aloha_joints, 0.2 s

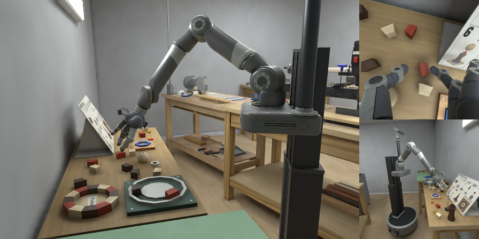R joints 24 49 24 103 30 9 8, 729 28 956, 45 29 -84, 59 -81 4, 54, tips 0 -39 176, 30 121 160, 0 38 179, -30 124 157. Torso joints 876. Base. Camera 156 1220 1366, 22 -95 -22, -97 -22 -2
[0.418, 0.850, 0.412, 1.790, 0.530, 0.165, 0.132, 0.36, 0.000, -0.039, 0.176, 0.030, 0.121, 0.160, 0.000, 0.038, 0.179, -0.030, 0.124, 0.157, 0.876, 0.000, 0.000, 0.000]

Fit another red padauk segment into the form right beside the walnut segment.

[0.445, 0.900, 0.418, 1.723, 0.483, 0.221, 0.080, 0.36, 0.000, -0.040, 0.176, 0.030, 0.124, 0.158, 0.000, 0.038, 0.178, -0.030, 0.124, 0.157, 0.876, 0.000, 0.000, 0.000]
